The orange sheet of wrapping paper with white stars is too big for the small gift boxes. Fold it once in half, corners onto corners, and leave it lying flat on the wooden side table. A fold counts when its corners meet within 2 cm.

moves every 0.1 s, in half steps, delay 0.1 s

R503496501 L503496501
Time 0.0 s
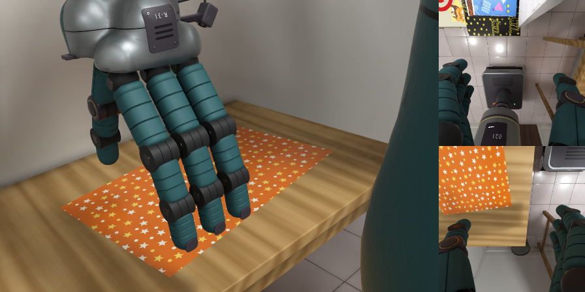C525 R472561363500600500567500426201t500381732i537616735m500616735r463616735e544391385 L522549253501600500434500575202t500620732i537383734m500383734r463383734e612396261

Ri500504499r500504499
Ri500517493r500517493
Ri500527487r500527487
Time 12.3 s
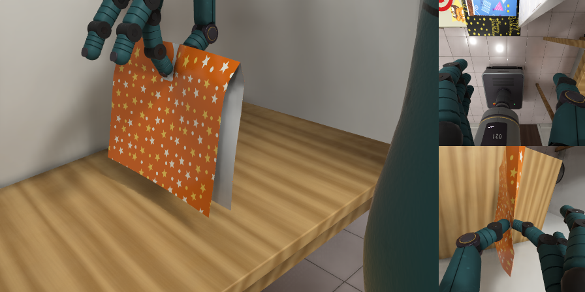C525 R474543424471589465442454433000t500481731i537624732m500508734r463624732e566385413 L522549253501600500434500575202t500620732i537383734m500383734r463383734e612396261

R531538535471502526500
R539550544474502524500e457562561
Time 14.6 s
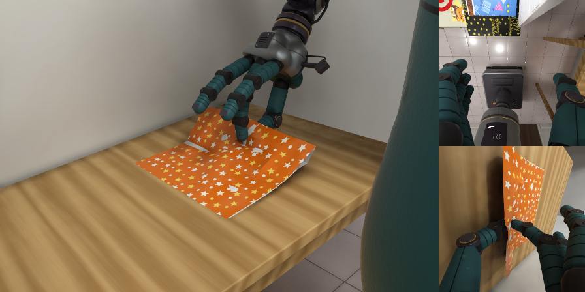C525 R503591458454571447454429447000t500480731i537624732m500508734r463624732e550431453 L522549253501600500434500575202t500620732i537383734m500383734r463383734e612396261

R503494501t500438505i500529483m500577505r500533480
Rt500432501i500525484m500583500
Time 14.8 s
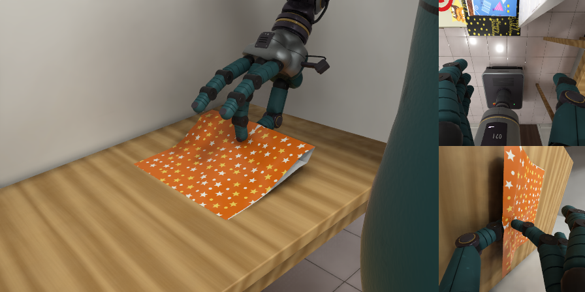C525 R503591458454571446454429447035t500466735i537636726m500530739r463636726e551430453 L522549253501600500434500575202t500620732i537383734m500383734r463383734e612396261

Rt500432496i500519486m500557493r500519486
Rt500426492i500513490r500511491 L501498502
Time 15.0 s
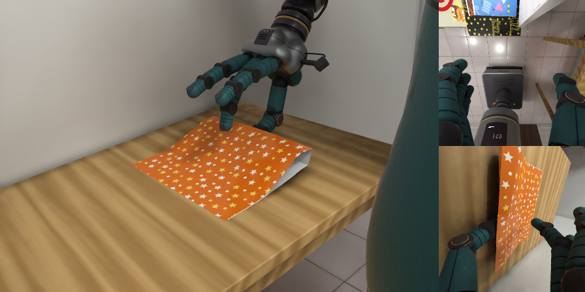C525 R502588457453570446455428447106t500452735i537653715m500587739r463656713e551429452 L522549253501600500434500575202t500620732i537383734m500383734r463383734e612396261

R512522509t500426490m500509497
Rt500421486i500504497
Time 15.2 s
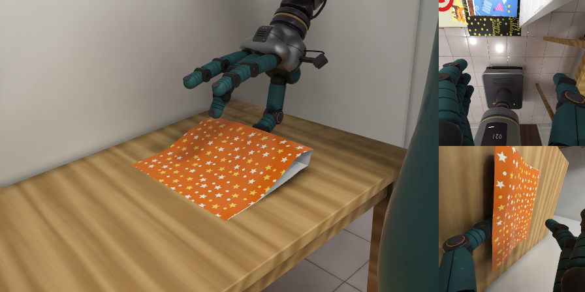C525 R502587456453570446455428447128t500445734i537663708m500602735r463663708e551429452 L522550253501600500434500575202t500620732i537383734m500383734r463383734e611396261

Rt500420484
Rt500421483
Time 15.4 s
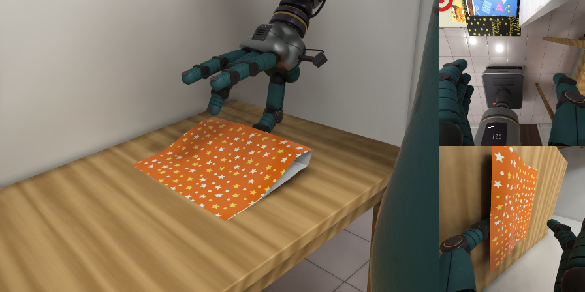C525 R501586456453569445455428447133t500441734i537665706m500602735r463664707e551428452 L522550253501600500434500575202t500620732i537383734m500383734r463383734e611396261

Rt500424484
hold
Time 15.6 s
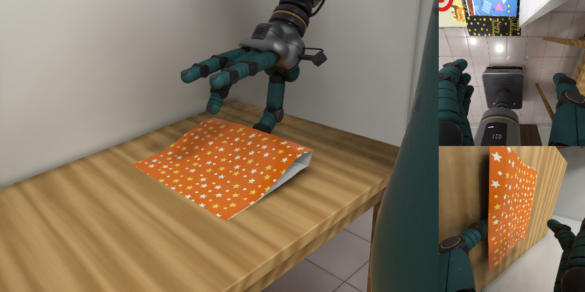C525 R501586456453570446455428447138t500436733i537665706m500602735r463664706e551428451 L522550253501600500434500575202t500620732i537383734m500383734r463383734e611396261

hold
hold
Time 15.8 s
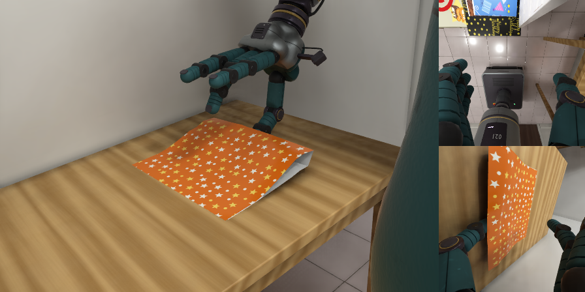C525 R501586456453570446455428447138t500436732i537664706m500602735r463664706e551428451 L522550253501600500434500575202t500620732i537383734m500383734r463383734e611396261

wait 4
R521538516
hold
hold
hold
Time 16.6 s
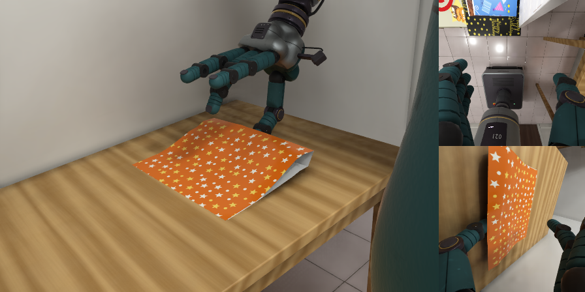C525 R501586456453570446455429447139t500435732i537664706m500602735r463664706e551428451 L522549253501600500434500575202t500620732i537383734m500383734r463383734e611396261

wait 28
R521536516
R521534516
R526532522
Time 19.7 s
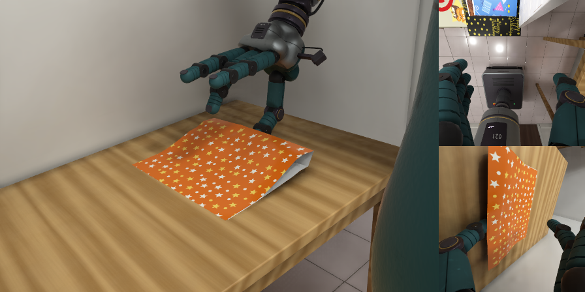C525 R501585456453570446455429447140t500434732i537664707m500602735r463664706e551427451 L522549253501600500434500575202t500620732i537383734m500383734r463383734e611396261

R535530533
R546526545502502496500
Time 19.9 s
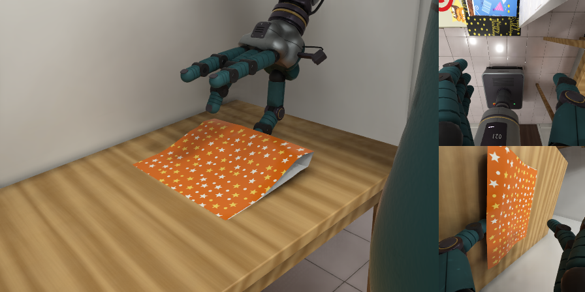C525 R502585457454570446454429446142t500432732i537664707m500602735r463664706e551427451 L522549253501600500434500575202t500620732i537383734m500383734r463383734e611396261

R553522553502500496500
R552502551508496493500 L501496502
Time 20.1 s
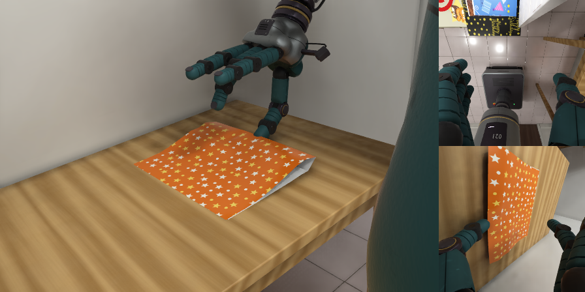C525 R506584461454572448453430446147t500426731i537664707m500602735r463664706e553426452 L522549253501600500434500575202t500620732i537383734m500383734r463383734e611396261

R544474544514488488500
R526458526517480486500
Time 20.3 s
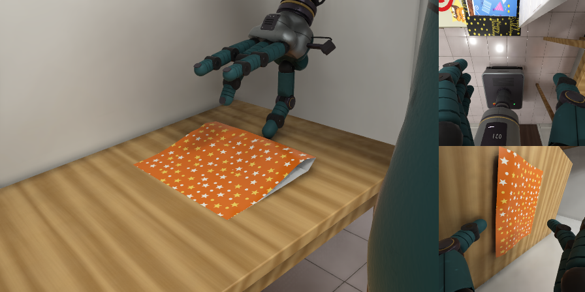C525 R510582467458576450452435441166t500408731i537664707m500602735r463664706e554421449 L522549253501600500434500575202t500620732i537383734m500383734r463383734e612396261

R512454509517474486500t500466488
R503458501516470488500t500507505
